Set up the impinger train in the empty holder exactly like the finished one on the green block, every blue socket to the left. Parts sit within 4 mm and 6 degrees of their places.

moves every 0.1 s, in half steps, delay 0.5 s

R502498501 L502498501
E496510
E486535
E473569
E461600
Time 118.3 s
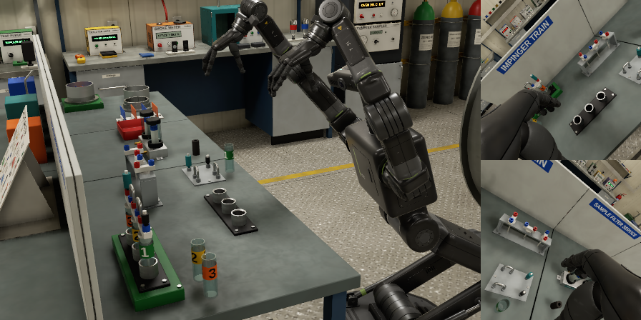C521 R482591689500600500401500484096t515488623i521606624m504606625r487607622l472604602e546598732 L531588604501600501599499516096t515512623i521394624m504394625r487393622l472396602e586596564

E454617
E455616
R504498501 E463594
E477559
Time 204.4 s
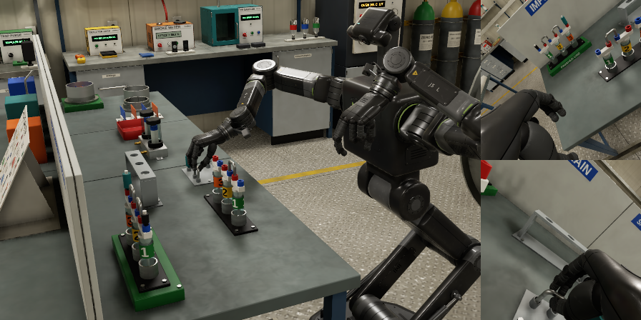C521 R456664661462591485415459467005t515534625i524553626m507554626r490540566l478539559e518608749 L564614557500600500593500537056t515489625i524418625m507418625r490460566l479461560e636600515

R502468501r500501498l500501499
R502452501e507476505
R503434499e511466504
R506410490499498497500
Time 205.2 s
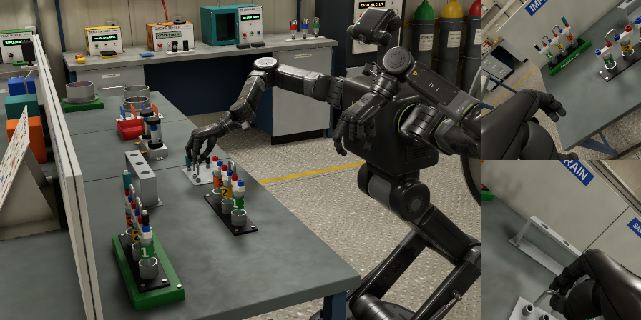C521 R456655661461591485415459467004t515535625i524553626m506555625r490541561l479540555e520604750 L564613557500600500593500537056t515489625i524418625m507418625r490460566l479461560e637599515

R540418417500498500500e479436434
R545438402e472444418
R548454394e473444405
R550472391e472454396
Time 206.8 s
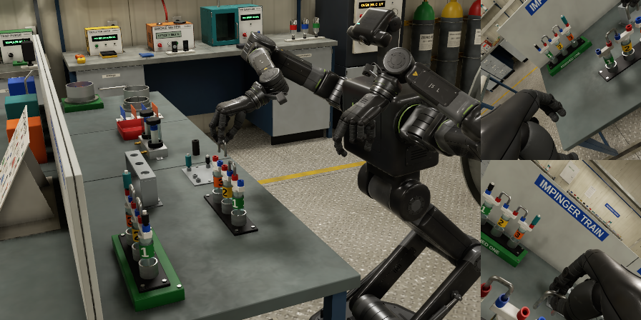C521 R481623608463591484416460464004t514535625i524552626m506556626r490541561l478540555e510577704 L564614557500600500593500537056t515489625i524418625m507418625r490460566l479461560e636600515

R500500506
hold
Rt502506499m500497499
hold
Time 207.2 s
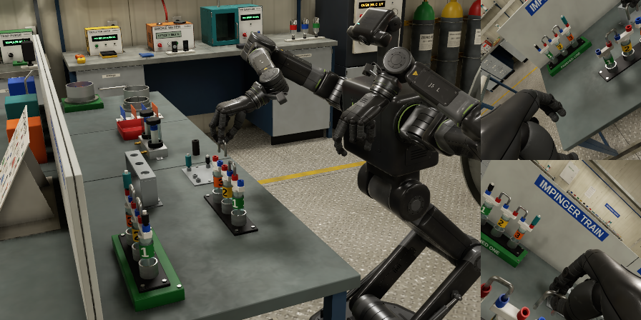C521 R481623608463591484416460464004t514535625i524552626m506556626r490541561l478540555e510577704 L564614557500600500593500537056t515489625i524418625m507418625r490460566l479461560e636600515

hold
R499502502496508499500
R499506502492516499500
R499510502488520497500
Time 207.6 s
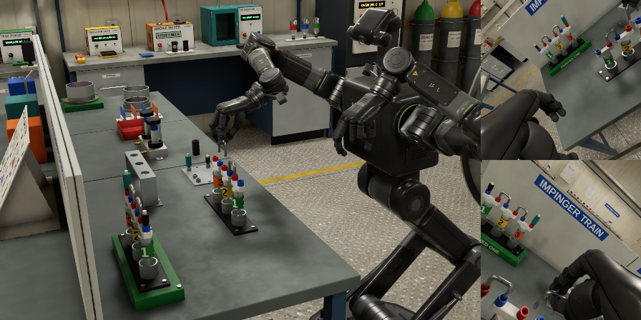C521 R481623609463591484416460464004t514535625i524552626m506556626r490541561l478540555e510577704 L564614557500600500593500537056t515489625i524418625m507418625r490460566l479461560e636600515

R499510502488520497500
R499516502
R499524502498506499500
R499528502
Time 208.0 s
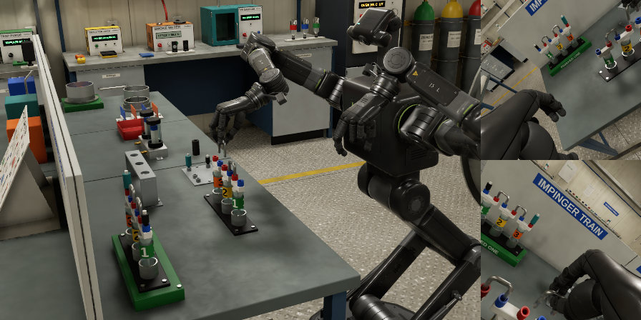C521 R481624609463591484415460467004t514535625i524552626m506555626r490541561l478540555e510577704 L564614557500600500593500537056t515489625i524418625m507418625r490460566l479461560e636600515

R501524503e497506492
R501518503e498504495
R501516503e496506499
R501512503e497506497
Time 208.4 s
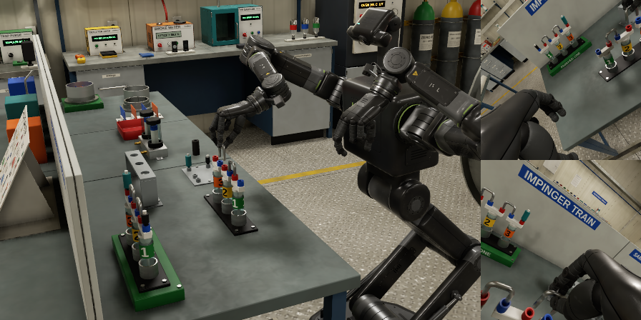C521 R480627608462591482411459479004t514535625i524552626m506555626r490541561l478540555e509578700 L564614557500600500593500537056t515489625i524418625m507418625r490460566l479461560e636600515

R501508503
R499502502
hold
hold
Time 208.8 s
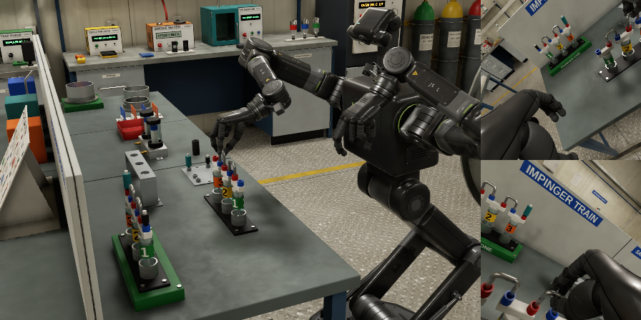C521 R480631609462591483411459479004t514535625i524552626m506555626r490541561l478540555e508580699 L564614557500600500593500537056t515489625i524418625m507418625r490460566l479461560e636599515

R501498503
hold
Rt501503499i500498499m500499499
Rt500499500i500499500m500499500
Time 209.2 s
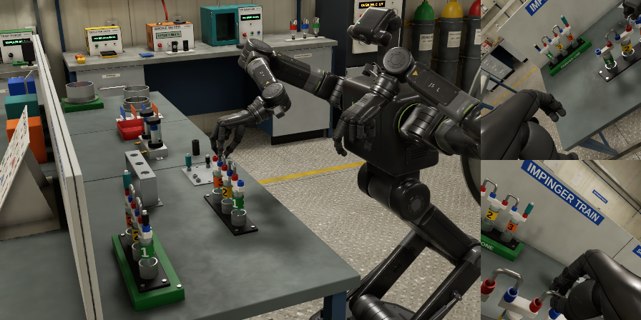C521 R480633608462591483411459479004t514535625i524552626m506555626r490541561l478540555e508581699 L564614557500600500593500537056t515489625i524418625m507418625r490460566l479461560e636599515

R501496503i500501500m500501500
Rt500499500i500502500m500502500
Rt500498500i500503500m500503500
Rt500497500i499504500m500503500
R503494503t501493500i499511500m500508500r500500502l500500502
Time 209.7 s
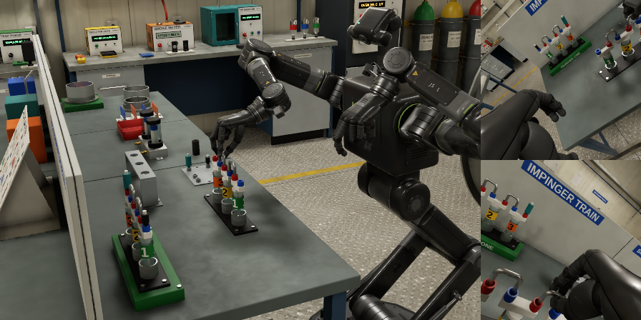C521 R480633609462591483411459479004t514535625i524552626m506555626r490541561l478540555e508581699 L564614557500600500593500537056t515489625i524418625m507418625r490460566l479461560e636599515

R505488504t501489499i500515499m500512499
R509480506t501489499i500515499m500513499
R510474508t501494499m500508500r500500502l500500502
R509468510501500498500r500500502
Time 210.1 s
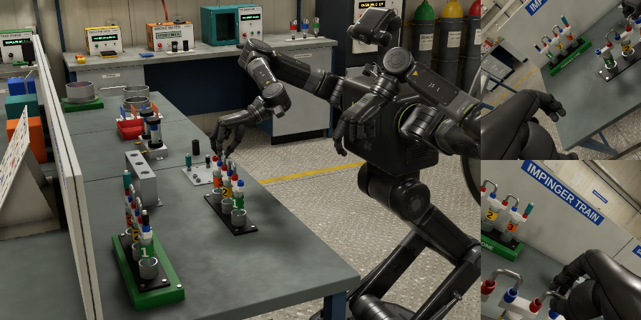C521 R480633609462591483411459479009t514532625i524555626m506558626r490541561l478540555e508581699 L564614557500600500593500537056t515489625i524418625m507418625r490460566l479461560e636599515

R504462512502498494500i500501500r500500502
R494466526504498489500r500500502l500500501e511482532
R486480546505498487500
R480494572504496489500
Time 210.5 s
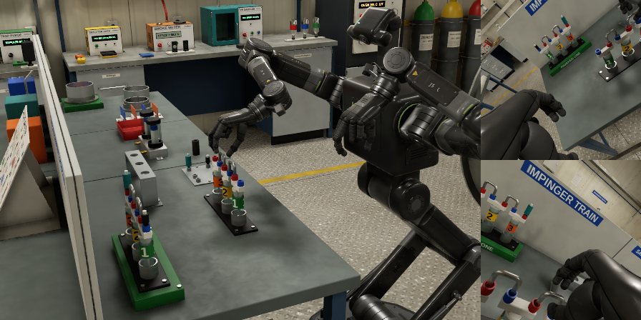C521 R481630609462591483411459479034t515522624i524570625m506571625r490541563l478540557e509580700 L564614557500600500593500537056t515489625i524418625m507418625r490460566l479461560e636599515

R476500598504496489500l501499501
R473502616504496489500e518524617
R471506622505496487500e528526619
R471510622505496487500e534532615
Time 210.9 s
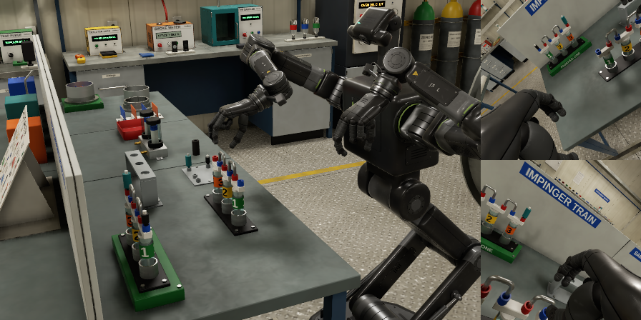C521 R482624612467593485410464477037t515521624i524572625m506572625r490541565l478540558e510577705 L564614557500600500593500537056t515489625i524418625m507418625r490460566l479461560e636599515

R471514622507496488500e538540610
R471518622506496490500e543546603
R471526622506496490500e547550594
R471532617506498490500e547552583
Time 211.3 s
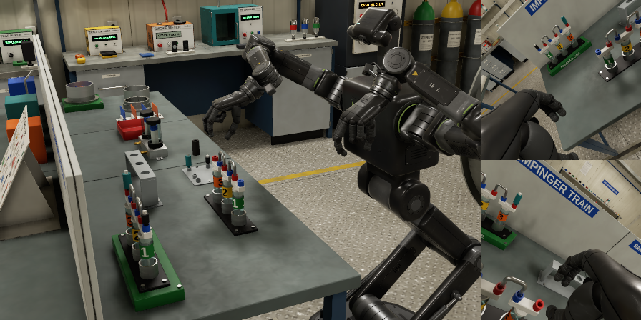C521 R478625628473595486408470474037t515521624i524572625m506572625r490541566l479539559e512580721 L564614557500600500593500537056t515489625i524418625m507418625r490460566l479461560e636599515

R469540615507498488500e547556577
R472554609507496488500e546552563
R475568602507496488500
R479582586506496490500
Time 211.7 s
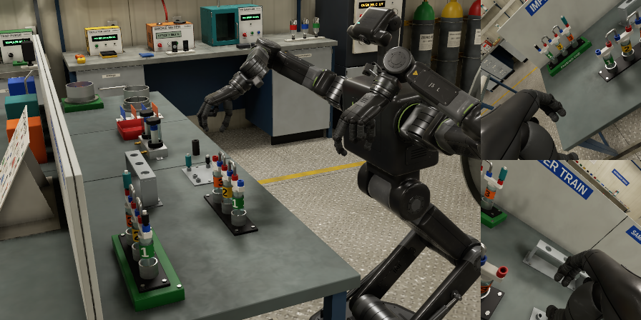C521 R472627651481598489407479470037t515521624i524572625m506572625r490541566l479539559e519587742 L564614557500600500593500537056t515489625i524418625m507418625r490460566l479461560e637599515

R482594566506496490500
R487590542508496490500
R492574520508496490500
R497548507506498491500
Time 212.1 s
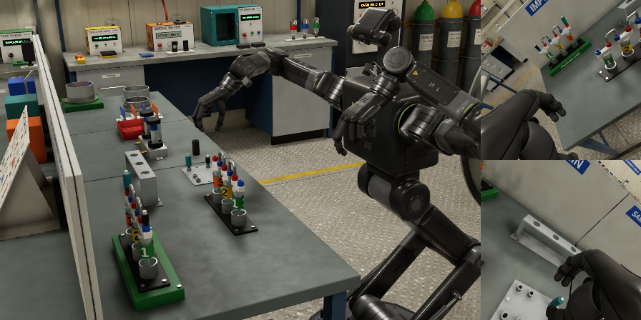C521 R467635673489599493406487468037t515521624i524572625m506572625r490541566l479539559e528598757 L564613557500600500593500537056t515489625i524418625m507418625r490460566l479461560e636600515

hold
R501504498
hold
hold
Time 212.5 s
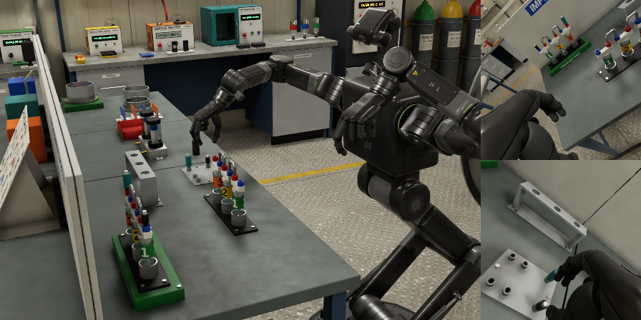C521 R464652687496600497407495465037t515521624i524572625m506572625r490541566l479539559e533606763 L564614558500600500593500537056t515489625i524418625m507418625r490460566l479461560e636600515

hold
hold
R499498497
hold
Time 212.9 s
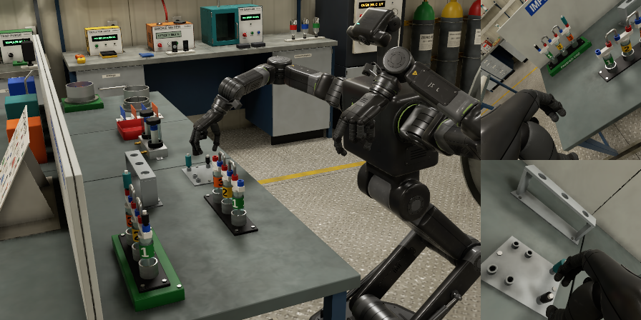C521 R464659689500600499407500464037t515521624i524572625m506572625r490541566l479539559e532607762 L564614557500600500593500537056t515489625i524418625m507418625r490460566l479461560e636600515

R499498497
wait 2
R500512500500498500500t500504500i500495500m500495500
R500526500
R500538500t500504500i500495500m500495500
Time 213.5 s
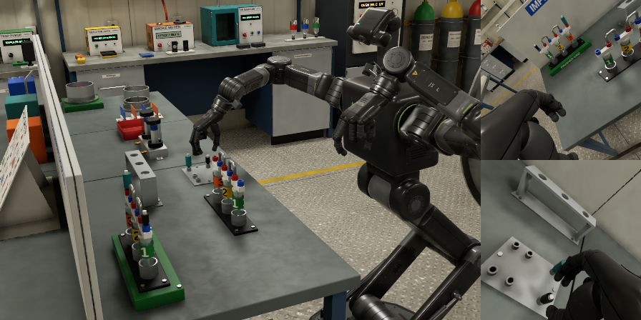C521 R464659688500600499407500464037t515521624i524572625m506572625r490541566l479539559e532606762 L564614557500600500593500537056t515489625i524418625m507418625r490460566l479461560e636600515

R500536500t500503500i500495500m500495500
R500530500502500501500t500503500i500495500m500495500e497500497
R502520501t500503500i500495500m500495500e497496497
R500510500t500503500i500495500m500495500
Rt499503500i500495500m500495500
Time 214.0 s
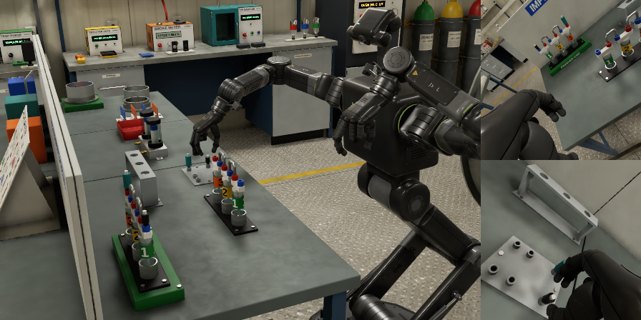C521 R464661688500600499407500463030t515523624i524569625m506569625r490541566l479539559e531607762 L564614557500600500593500537056t515489625i524418625m507418625r490460566l479461560e636600515

R500500500t499504500i500495500m500495500
Rt500504500i500495500m500495500
Rt500504500i500495500m500495500
Rt500499500i500495500m500499500
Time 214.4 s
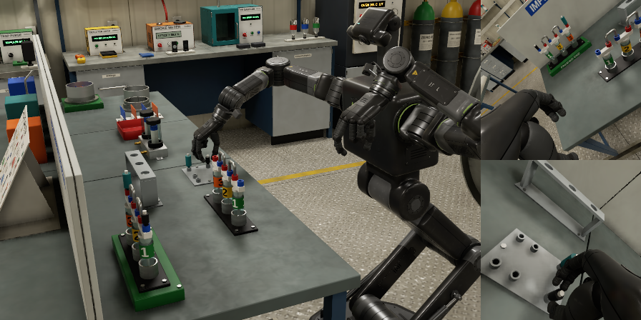C521 R463667688500600500407500463021t516527624i524563625m506563625r490541566l479539559e531607762 L564613557500600500593500537056t515489625i524418625m507418625r490460566l479461560e636599515

Rt500501500i500495500m500498499
Rt501506499i499498499m500497498
R500494500t501509498m500496498r500500497l500500497
R500486500t501507498i499500499m500497499
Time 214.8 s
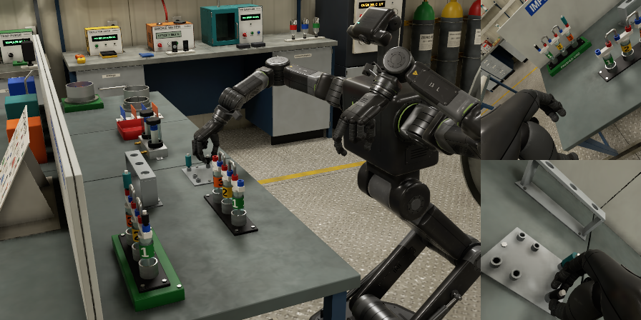C521 R464668688500600500407500463012t515531624i524557626m506557626r490541566l479539559e531607762 L564614557500600500593500537056t515489625i524418625m507418625r490460566l479461560e637599515

R500476500
R501468498t500505499i499497499r500500497l500501498
R501454496
R501434492
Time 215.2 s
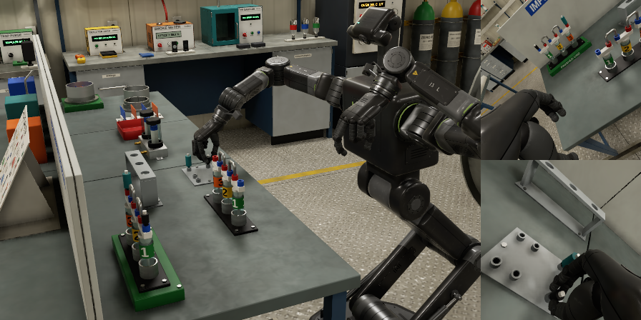C521 R464668688500600500407500463010t515530625i524553626m506556626r490541566l479539559e531607762 L564614557500600500593500537056t515489625i524418625m507418625r490460566l479461560e637599515

R505412483r499501498l500500499
R507396471
R513394451e478452470
R518398434e471442458
